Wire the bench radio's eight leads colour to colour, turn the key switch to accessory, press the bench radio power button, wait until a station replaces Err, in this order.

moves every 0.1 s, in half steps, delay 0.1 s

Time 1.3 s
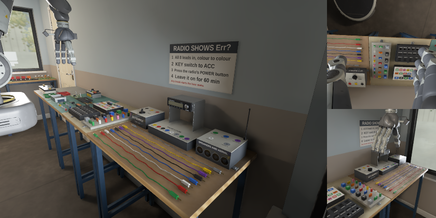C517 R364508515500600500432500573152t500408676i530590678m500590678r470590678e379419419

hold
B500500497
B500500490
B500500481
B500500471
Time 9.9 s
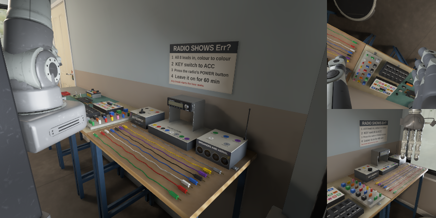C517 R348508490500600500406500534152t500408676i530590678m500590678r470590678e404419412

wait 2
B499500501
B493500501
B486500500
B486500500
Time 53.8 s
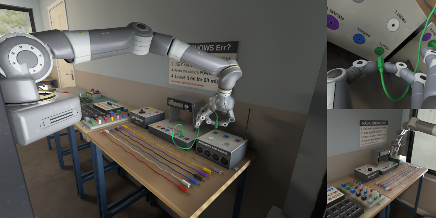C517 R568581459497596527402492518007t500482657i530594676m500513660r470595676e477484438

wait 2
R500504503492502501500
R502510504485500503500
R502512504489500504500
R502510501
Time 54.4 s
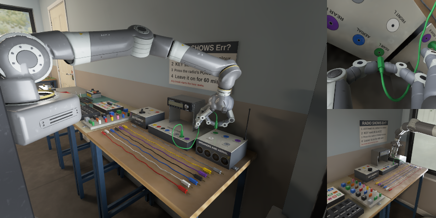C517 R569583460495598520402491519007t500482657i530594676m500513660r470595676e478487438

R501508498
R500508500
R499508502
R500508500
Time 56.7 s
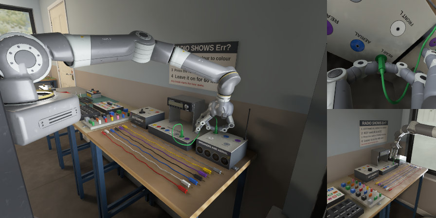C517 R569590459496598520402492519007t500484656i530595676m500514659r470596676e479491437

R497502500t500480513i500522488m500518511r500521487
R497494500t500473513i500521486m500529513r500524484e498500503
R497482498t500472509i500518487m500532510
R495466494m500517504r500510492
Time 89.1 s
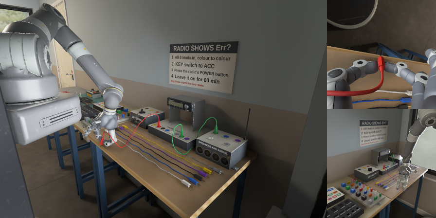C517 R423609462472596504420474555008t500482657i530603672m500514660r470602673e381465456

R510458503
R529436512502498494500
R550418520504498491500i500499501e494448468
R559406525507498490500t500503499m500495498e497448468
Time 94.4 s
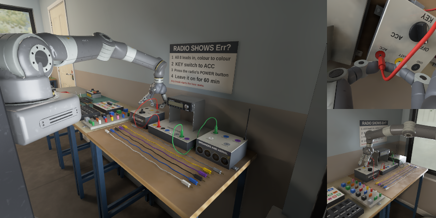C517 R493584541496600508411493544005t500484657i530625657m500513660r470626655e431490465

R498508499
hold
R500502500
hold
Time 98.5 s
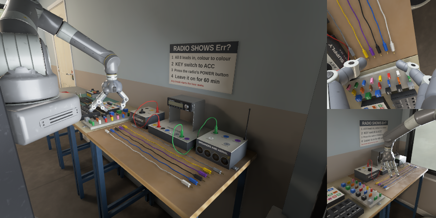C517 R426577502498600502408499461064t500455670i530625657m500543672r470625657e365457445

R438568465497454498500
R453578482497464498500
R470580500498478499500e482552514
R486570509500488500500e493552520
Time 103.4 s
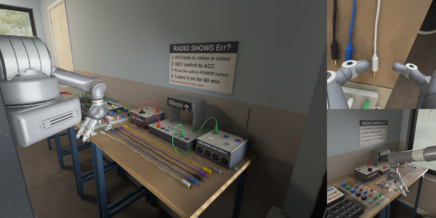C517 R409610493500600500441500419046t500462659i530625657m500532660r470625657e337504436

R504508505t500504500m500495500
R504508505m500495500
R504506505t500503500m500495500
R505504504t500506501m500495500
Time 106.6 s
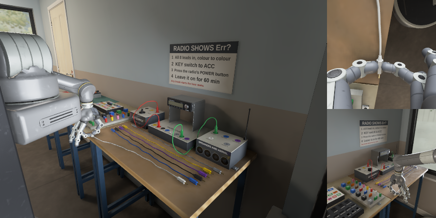C517 R397612487500600500435500424005t500481657i530596676m500510659r470600674e330503427

R500504500500500500500t500504499m500494497
Rt500501500m500498499r500501500
Rt500499500i500501500m500501500r500502499
Rt500498500m500502500
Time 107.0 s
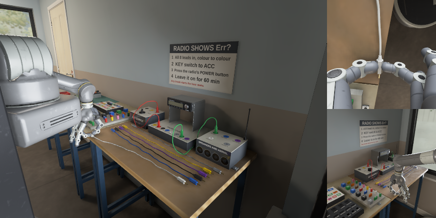C517 R397612487500600500435500424005t500481658i530595676m500510660r470599675e330503427

Rt500496500m500504500
Rt500496500m500504500
R501502498t500496500
Rt500497500m500502500
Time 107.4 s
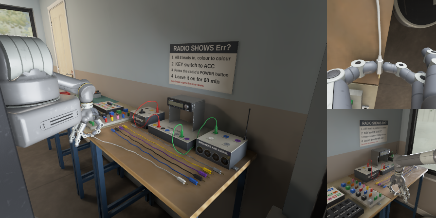C517 R397613487500600500435500424013t500477657i530596676m500513659r470600674e330503427

Rt500499500i500508496m500504500r500507496
Rt500503500i500516491r500515490
Ri500521487m500503501r500516490
R498500499503500500500i500518487r500516489
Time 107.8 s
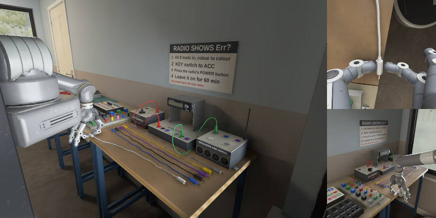C517 R397613487500600500435500424017t500476657i530603673m500517659r470606671e330503427

R498500499505500496500i500512491r500510492
R500504497513500490500t500501501i500507494r500506495
R500506497522500481500r500504496
R499508494527500475500i500501499e452554405
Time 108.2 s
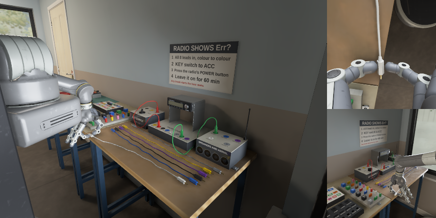C517 R397614487506600507435509425015t500479657i530622659m500518660r470621661e324506418

R501510496531500473500
R502510497529500475500r500505496
R505510496524500478500i500504496
R504508498515500487500r500504496
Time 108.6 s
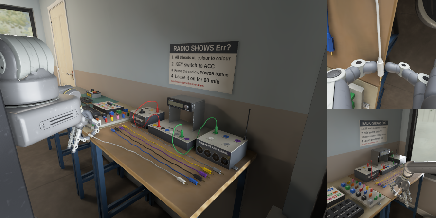C517 R398614487524593528439537430015t500480657i530621660m500518660r470622659e317518397

Ri500504496r500500499
hold
Rt500499502
Rt500498502i500504496m500496500r500501499
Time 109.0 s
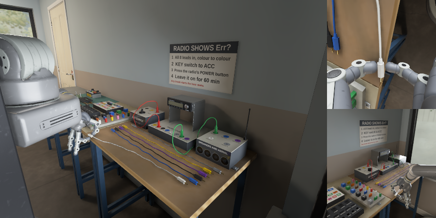C517 R398615487528590533441543432014t500480657i530621660m500518660r470623657e316520395

Rt500499501m500495500
Rm500495500
Rt500499501i500504496m500495500r500501500
Rt500500501m500498499
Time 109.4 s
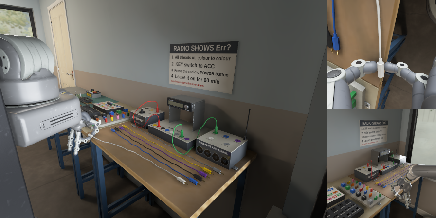C517 R398615487528590533441543432011t500480657i530620661m500514661r470625656e316520394

Rt500503499i500502498m500495497r500497503
Rt500505498i500498501m500492495r500493506
Rt500506498i500495504m500490494r500493506
R503502500i500494505r500492506
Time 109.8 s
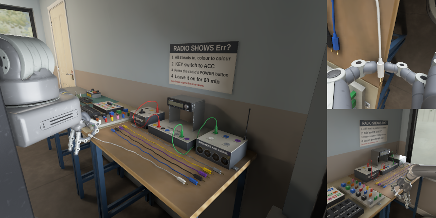C517 R398615487528590533441543432010t500480656i530614666m500514660r470620661e316520394

R501494498i500496503r500492506
R504486495497504500500i500497502r500492506
R505480486492518507500i500497502r500492505e500462523
R510480477486534512500r500492505e506446545
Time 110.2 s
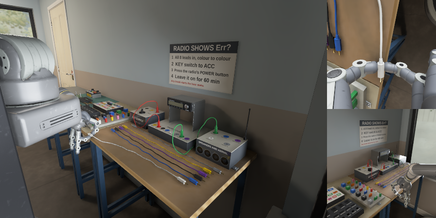C517 R398613486528591530438541433008t500482656i530610669m500513660r470612667e316518395

R517484468479548514500i500498501r500492505
R520486460475558516500i500498501r500492505
R523486457473562519500i500497501r500492504e541430594
R527488455474564521500i500496502e551438597
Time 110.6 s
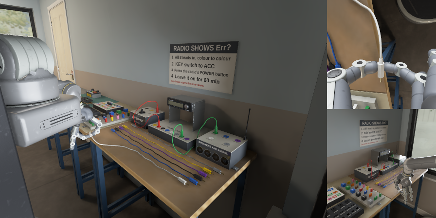C517 R402609476522598502410521462008t500482657i530606671m500513660r470601674e322500413

R528494451473564519500i500495503e560446596
R526500447473564519500i500494503r500496502e570458596
R529510439473564519500e577470594
R531520430474564521500e585482593
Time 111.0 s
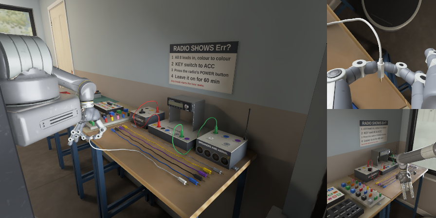C517 R407608465505598479400505501008t500482657i530601674m500513660r470596676e331492428

R531526430474562521500i500496501r500499500e596494591
R528526441475558519500e601502585
R522524464479548517500i500496501e592510571
R515522487486534512500e572514550
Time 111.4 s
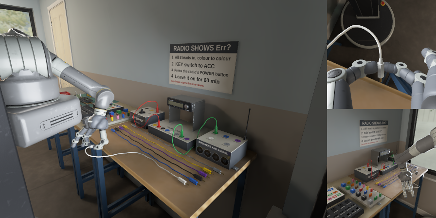C517 R413614451475590465413495549008t500482657i530595676m500513660r470594676e356490451

R507514498491518506500e541508526
hold
hold
R500500500
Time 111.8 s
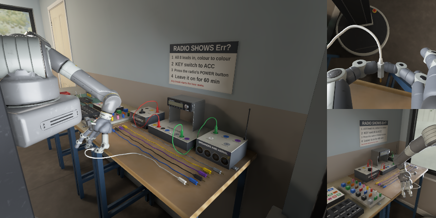C517 R414616450470588463417496556008t500482657i530594676m500513660r470594676e361492455

R502502501
R507502508503500500500
R511500516506500499500
R511492516512502497500
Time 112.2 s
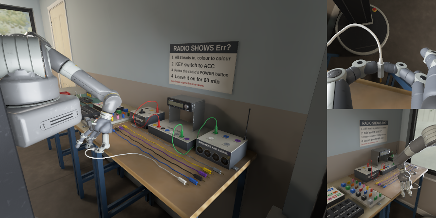C517 R415616452471589464417495556008t500482657i530594676m500513660r470594676e362492455

R509482512519502495500
R507478510522502494500
R509480512524504495500
R512484514524504495500
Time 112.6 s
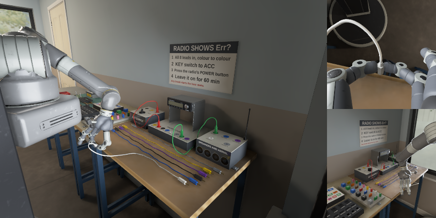C517 R416613455473594478418490556008t500482657i530594676m500513659r470595676e360487453

R513486513524502495500e486486489
R512488514524502495500
R512492514522502494500
R513496513524502495500m500492497
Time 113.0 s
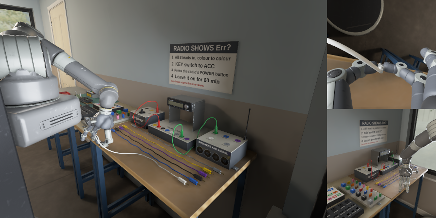C517 R419610459476597496419482555008t500482657i530594676m500513659r470595676e358483451

R513498513524500495500
R510500513524500495500
R509502512521500496500
R507498508514500498500
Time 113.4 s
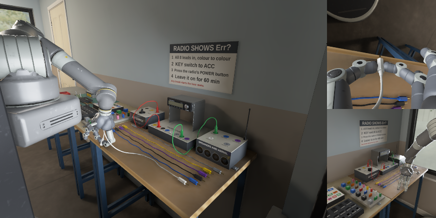C517 R422610462480597515418475551008t500482657i530594676m500513660r470595676e358482451

R503492502
R504478501e496490495
R511462499501498498500
R532440502505492494500
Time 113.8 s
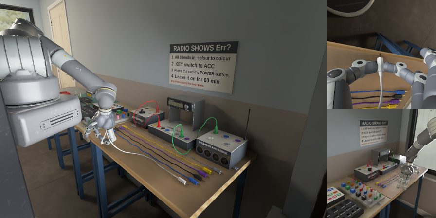C517 R423605463480596518418474550008t500482657i530594676m500513660r470595676e358479450

R556420505509486492500t500506497m500490495e512466497
R574410512509484492500e525466504
R583408513510484490500e532468507
R589414515511482489500e543472513
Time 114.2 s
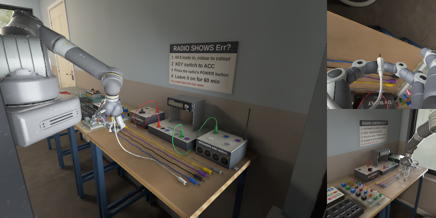C517 R439586465485596523411477538008t500482657i530594676m500513660r470595676e363471450

R595426515511482489500e553480520
R606444516513482490500e576496533
R618464517513482490500e592508541
R624474519511482489500e602510538
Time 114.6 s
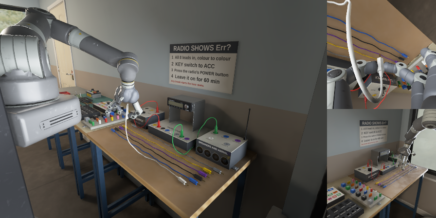C517 R458574468488595529405481525008t500482657i530594676m500513660r470595676e374468454

R623478516513480487500e604510532
R623478516514480488500e609514525
R623480516514484488500
R621492520511486489500
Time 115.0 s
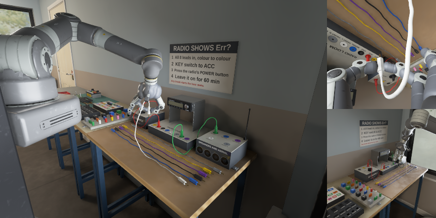C517 R490568473491592538401488507008t500482657i530594676m500513660r470595676e404471462

R614508522509488492500
R595538520e588544507
R574564519502500497500e567560508
R541578516e542556507
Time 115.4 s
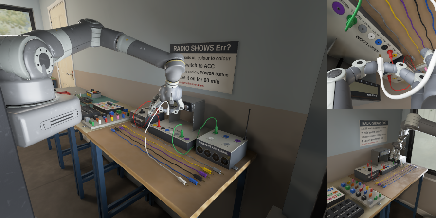C517 R510574476492591540400491501008t500482657i530594676m500513660r470595676e421476463

R514578508e522552507
R502566504e507548508
R500548503e501534506
R499526502e502514501
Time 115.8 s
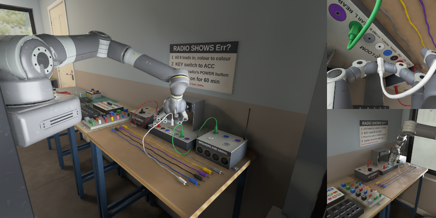C517 R514590478493591541400492501008t500482657i530594676m500513660r470595676e429490465

Re500502500
hold
hold
hold
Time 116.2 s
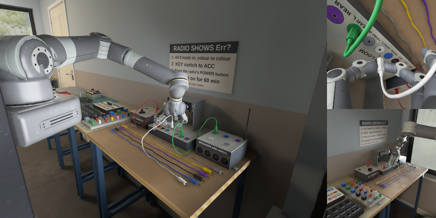C517 R514591478493591541400492501008t500482657i530594676m500513660r470595676e429490465

hold
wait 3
R500504500493508502500
R498510499489516504500
R497510500493512502500
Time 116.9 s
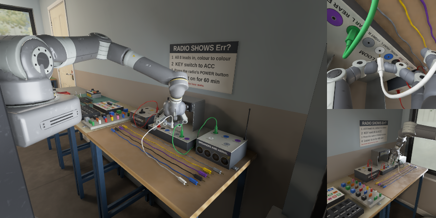C517 R514592478494592538401490508008t500482657i530594676m500513660r470595676e427490465

R500508500497504500500
R500508500
R500510500
R500510500
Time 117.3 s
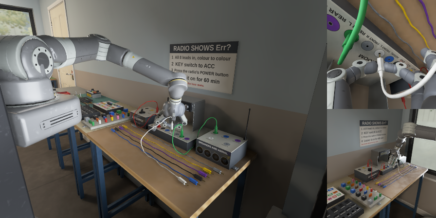C517 R514594478494593537401490510008t500482657i530594676m500513660r470595676e427492465

R500508500
hold
R500502500
hold
hold
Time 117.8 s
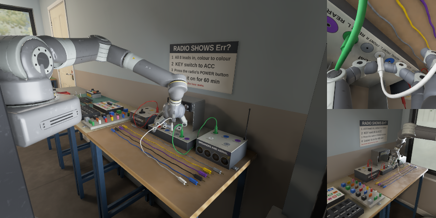C517 R514595478494593537401490509008t500482657i530594676m500513660r470595676e427492465

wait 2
R500506500t500507497i500503499m500487493r500502499
R500514500t500513493i500506498m500478486r500505498
R500518500t500519489i500504499m500470478r500504498
R500518500i500501500r500501500
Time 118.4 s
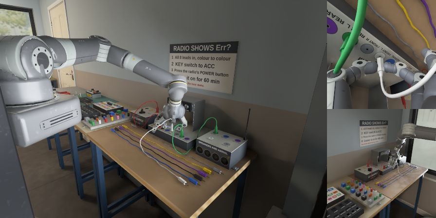C517 R514597478495593537401490509007t500482657i530598675m500512659r470597675e428494465

R497520500i500497501r500498501
R497524500i500497501r500497501e502520501
R497524500i500497501r500497501e502520501
R497528500e504520501
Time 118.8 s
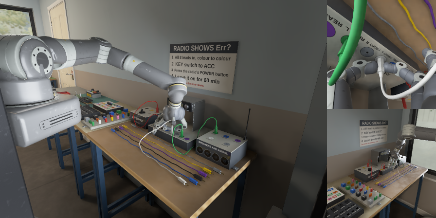C517 R514599478495593537401491509006t500482656i530596675m500512659r470596675e428495466

R497530500
hold
hold
R497520500t500518491m500470481
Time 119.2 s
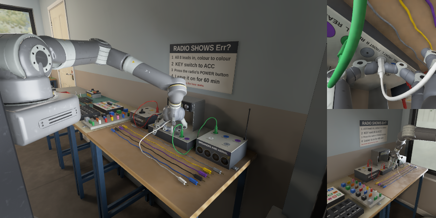C517 R514599478496593537401492509007t500483655i530595676m500513658r470595676e428496466

R497512500t500510499i500507497m500481493r500507497
R497502500t500490510i500520489m500506508r500517491
R497494500t500477513i500523486m500525511r500522487
R497482498t500472512i500519487m500531512
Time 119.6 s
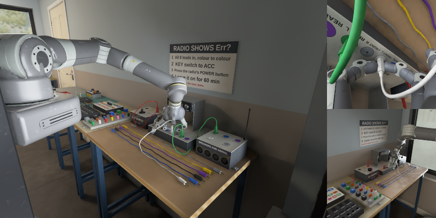C517 R514598478495593536401491509020t500476663i530612667m500519665r470610668e427495466

R496466495t500477506i500513490m500526507r500515489
R493446487m500512503
R490428480t500495501m500503501e484452495
R486412472t500500501i500501499e480446493
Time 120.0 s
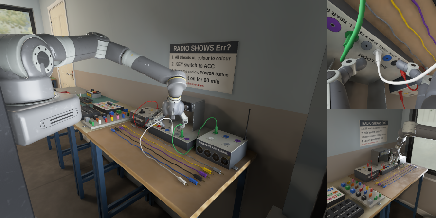C517 R512587476495593537401491510066t500454670i530624657m500543672r470624658e425486465

R484406462499498502500t500502500m500499500e479442491
R487418445496490499500
R496442424492482497500t500501499
R504470402489474494500
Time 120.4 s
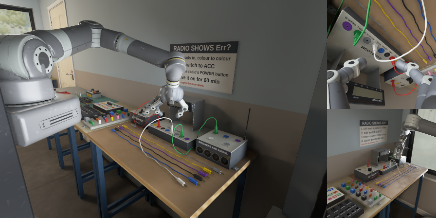C517 R509569463494594534400493503064t500455670i530625657m500543672r470624657e422476463

R511494387488468493500e530520500
R508512380486464492500e535542504
R503524381484462491500e531552506
R496534384484462491500e528562506
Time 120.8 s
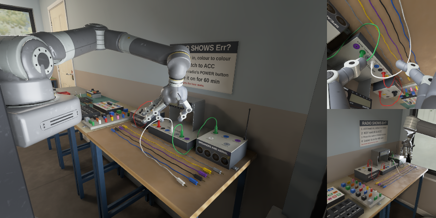C517 R511570441493597524402498480064t500455670i530625657m500543672r470624657e427480463

R492540386484464491500e522572507
R492542386484464491500e526578502
R494542387484464491500e526582499
R495544388484464491500
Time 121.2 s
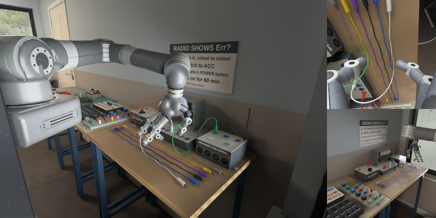C517 R509578415495599512412501453064t500455670i530625657m500543672r470624657e433495464

R500548394486466492500
R518560408488474493500e540588480
R533572424491482496500e546586472
R541570443495490496500e545568471
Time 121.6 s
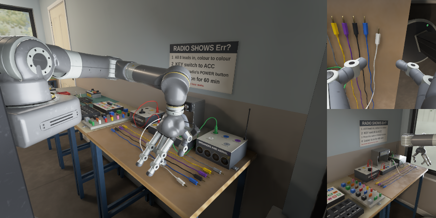C517 R513592391499600502426500433064t500455670i530625657m500543672r470624657e444518460

R538560461497496498500
R523534480497498498500
hold
hold
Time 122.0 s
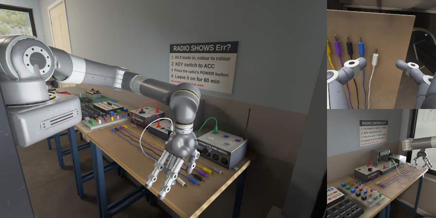C517 R518601385499600500428500431064t500455670i530625657m500543672r470624657e450524456

hold
hold
hold
R484514508500510500500
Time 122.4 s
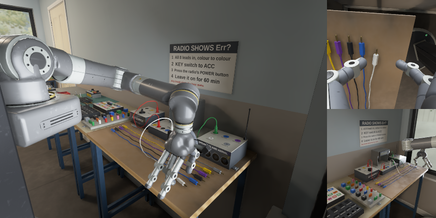C517 R518601385500600500428500431064t500455670i530625657m500543672r470624657e449525456

R471528515500520500500
R472532514500518500500
R483530509500512500500
R493526502
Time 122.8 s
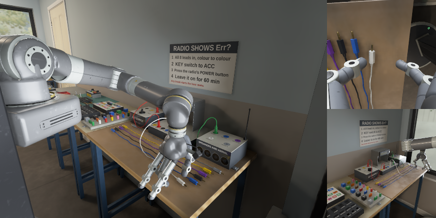C517 R513607388500600500420500440064t500455670i530625657m500543672r470624657e444525458

R496520499
R489510494500504500500
R480502490500508500500
R477502487500510500500
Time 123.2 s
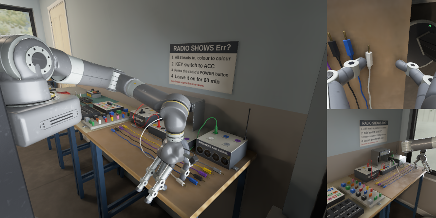C517 R510609387500600500418500443064t500455670i530625657m500542672r470624657e443526458

R480502490502510501500t500501500m500501500
R491500496
R503498502m500502500
R506496502t500501500m500502500
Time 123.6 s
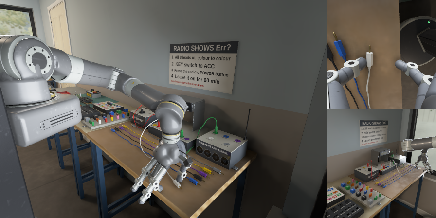C517 R508609386500600501415500447063t500455670i530625657m500542672r470624657e444525459

hold
R500500500
Re494508501
hold
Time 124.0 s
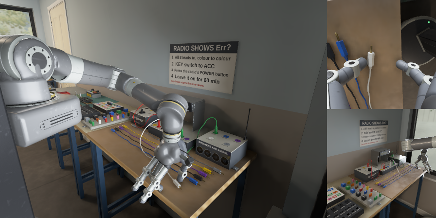C517 R509609386500600500415500447064t500456670i530625657m500543672r470624657e444525458

hold
R503500502500502500500t500502498m500495494
R505500504500504500500t500505492m500494493
R506500505500506500500m500495492
